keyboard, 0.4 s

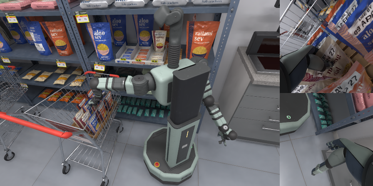R 589 1183 673, 20 97 -12, -12 15 98, 81, tips 13 -10 103, 18 89 104, 3 90 105, -11 90 102. L -507 999 966, -5 100 4, 94 6 -32, 6, tips 13 -29 105, 18 -47 105, 3 -48 105, -11 -43 103. Base. Camera 1631, -5 67 74, 100 8 0

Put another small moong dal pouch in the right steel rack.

L> a2 r56 x6
